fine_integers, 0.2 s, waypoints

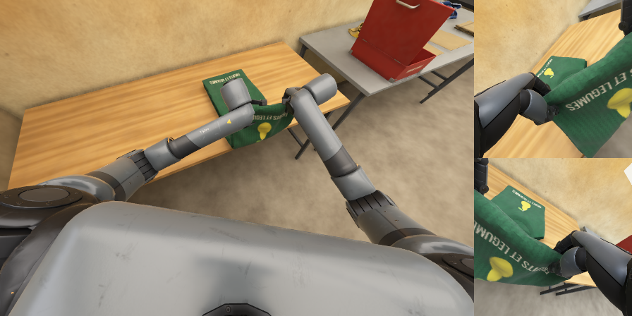R 638 -121 193, 6 1 -100, 97 22 6, 2, tips 14 45 123, 25 63 125, 6 65 124, -14 58 120. L 594 83 190, 5 2 -100, -97 -22 -5, 2, tips 18 -43 121, 25 -61 125, 6 -61 126, -13 -54 122. Base. Head 9 62. Camera 114 10 691, 46 7 -88, 16 -99 0
63815,-12089,19302,19340,24309,721,248,1409,4497,12303,2491,6254,12472,560,6536,12417,-1355,5759,11966,59386,8349,18953,-24235,19313,-375,172,1777,-4278,12132,2477,-6121,12537,560,-6079,12565,-1314,-5360,12171,0,0,0,1561,10827

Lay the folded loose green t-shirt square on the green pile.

64248,-12815,19277,19332,24314,705,0,2266,8226,10014,2319,3956,11515,560,5246,11949,-1369,5614,11864,59851,7764,19017,-24225,19312,-370,0,2258,-7387,10372,2282,-3572,11424,560,-4677,11926,-1325,-5277,12061,0,0,-1,1561,10823
